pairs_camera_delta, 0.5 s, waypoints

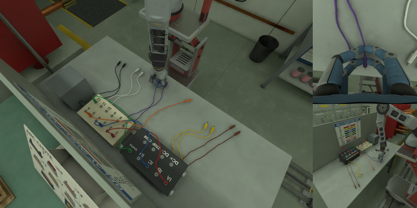R 12 -126 967, -1 46 89, -87 -44 22, 0, tips 18 -7 142, 18 6 142, -18 10 143, -18 -11 143. Base. Camera 830, 1 -45 -89

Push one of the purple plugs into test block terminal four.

position x=-56 y=-10 z=-98 rotation rx=-10.6 ry=-0.2 rz=+6.4 thumb thumb_x=+0 thumb_y=+25 thumb_z=-16 index index_x=+0 index_y=-36 index_z=-27 middle middle_x=+0 middle_y=-40 middle_z=-28 ring ring_x=+0 ring_y=+41 ring_z=-29 | base forward=+0 left=+0 turn_left=+0.0
